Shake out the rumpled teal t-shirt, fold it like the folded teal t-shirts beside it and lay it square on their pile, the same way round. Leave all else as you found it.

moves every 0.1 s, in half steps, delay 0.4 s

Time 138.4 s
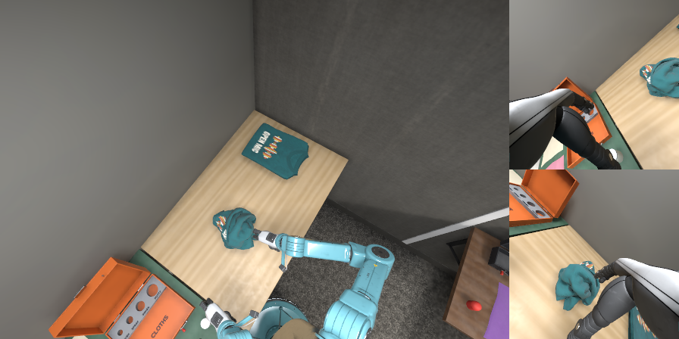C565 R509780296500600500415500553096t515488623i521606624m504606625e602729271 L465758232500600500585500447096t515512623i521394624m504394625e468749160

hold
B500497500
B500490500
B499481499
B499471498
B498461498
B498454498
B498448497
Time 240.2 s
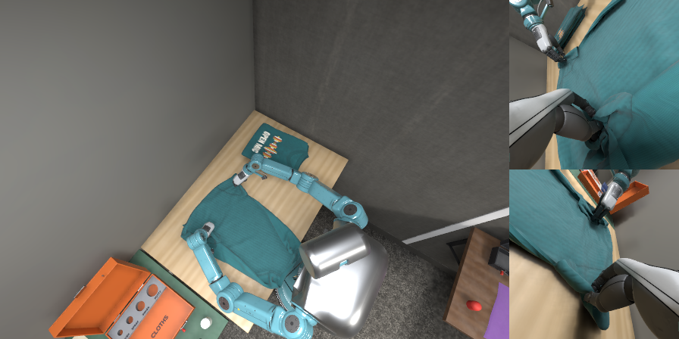C565 R474837389488598517416500446000t519546623i519561623m504549626e564799373 L432838316473596490461480410000t520450622i521435624m505462620e470796242

Lt497524501i500493501m501482500
Lt499513500i500495501m501487500
Lt501500500
Lt501494500
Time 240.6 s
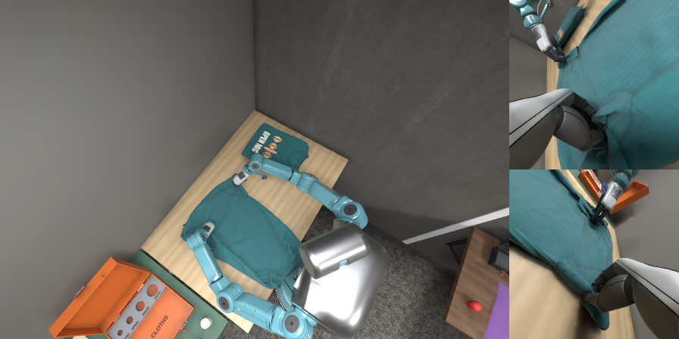C565 R474837389488598517416500446000t519546623i519561623m504549626e564799373 L432838316473596490461480410029t515474624i521429625m504432625e470796242

Lt501485499i500506499m499502500
Lt502474494i500516496m499509499
Lt503464487i499524492m500514497
Lt503474490i499518494m500512497
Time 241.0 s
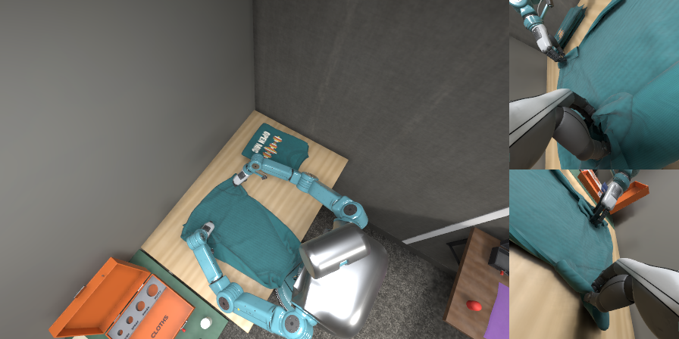C565 R474837389488598517416500446000t519546623i519561623m504549626e564799373 L432838316473596490461480410046t515484624i521427626m505420625e470795242

Lt501492498i500507498m500506499
Lt500501502i500503500m500501501
L500488500t500506503i501501501m500498502
L500470498t500507503m500499502
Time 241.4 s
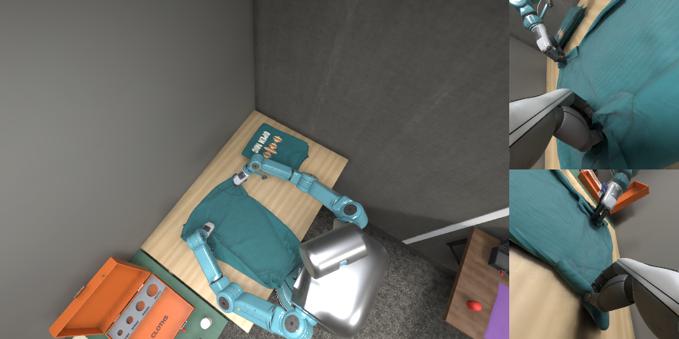C565 R474837389488598517416500446000t519546623i519561623m504549626e564799373 L432838316473596490460480410006t516457618i520441622m504431623e470796242

L500458498t500506502i500500501
L502456498t500505502i500499501
L502454498
L502454496t500503501
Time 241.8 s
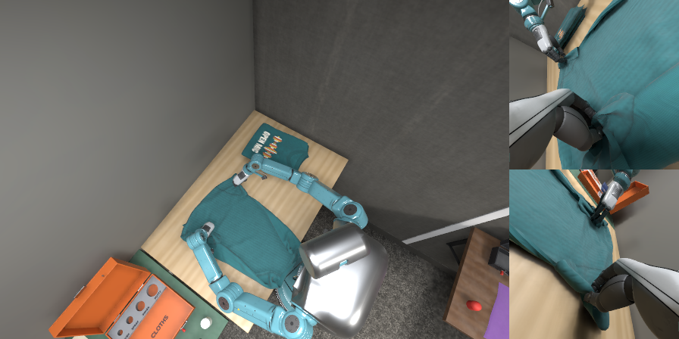C565 R474837389488598517416500446000t519546623i519561623m504549626e564799373 L432835316473596490460480410010t516462621i521441623m504432624e470795242

L501456484500492498500i500499501
L500454466504480496500t500502501
L498454452508470494500m500499500
L498454448510466492500t499506501i500493500m500500501
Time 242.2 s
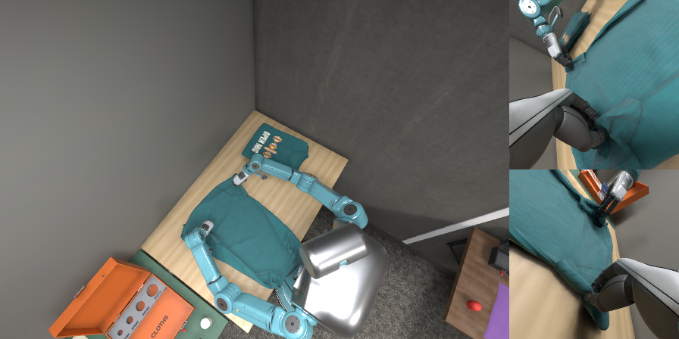C565 R474837389488598517416500446000t519546623i519561623m504549626e564799373 L432827316473596490461480410015t516466623i521440624m504432625e468792242

L500454450510466492500t500511500i500488500m500495500
L498454450508466494500
L498454448508468494500t500506500m500496500e492496450
L498454448508468492500
